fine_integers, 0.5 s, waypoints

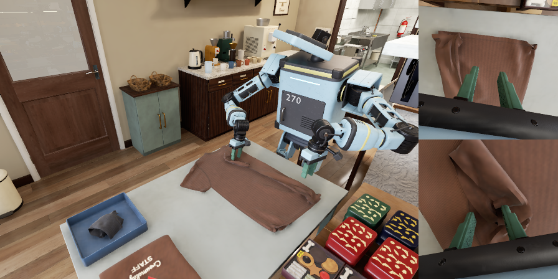R 402 -183 829, 15 1 -99, 99 0 15, 44. L 466 280 1020, 8 -2 -100, 98 -18 8, 33. Base. Camera 1288 586 1649, -56 -65 -51, -76 65 0
40170,-18293,82907,21434,21533,1646,4428,46609,28043,101960,23618,19722,782,3289,0,0,0

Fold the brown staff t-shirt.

40248,-18233,82708,21425,21532,1660,3129,46607,28039,101956,23533,19804,760,3289,-23,-10,1
